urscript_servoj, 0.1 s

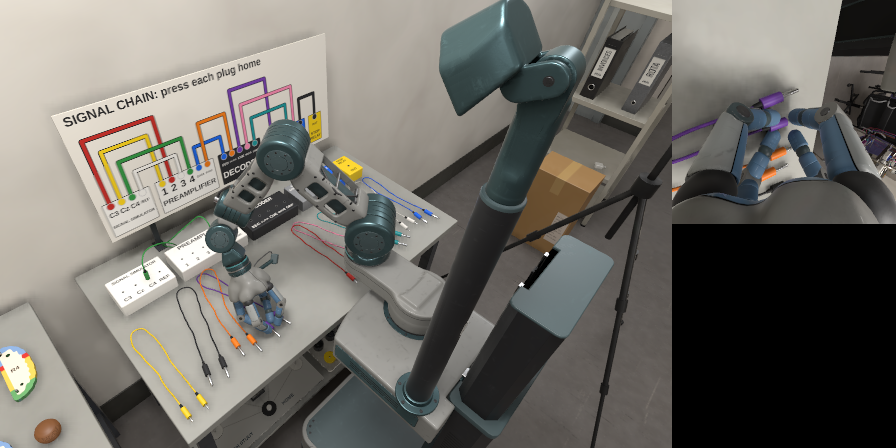R joints -1 -36 40 115 -30 50 -82, 335 231 25, -56 -2 -83, -61 69 40, 23, tips 0 -20 157, 21 0 158, 0 21 157, -20 0 157. Torso joints 588. Base. Camera -167 577 965, 47 -54 -70, -72 -69 6
servoj([-0.0126, -0.6233, 0.7011, 2.0095, -0.5162, 0.8729, -1.4280])
rq_move(219)
set_thumb([0.000, -0.020, 0.157])
set_index([0.021, 0.000, 0.158])
set_middle([0.000, 0.021, 0.157])
set_ring([-0.020, 0.000, 0.157])
set_torso([0.588])
set_base([0.000, 0.000, 0.0000])

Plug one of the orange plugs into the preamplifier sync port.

servoj([-0.0126, -0.6251, 0.7037, 2.0111, -0.5121, 0.8671, -1.4288])
rq_move(225)
set_thumb([0.000, -0.022, 0.157])
set_index([0.016, 0.000, 0.158])
set_middle([0.000, 0.016, 0.157])
set_ring([-0.022, 0.000, 0.157])
set_base([0.000, 0.000, 0.0004])
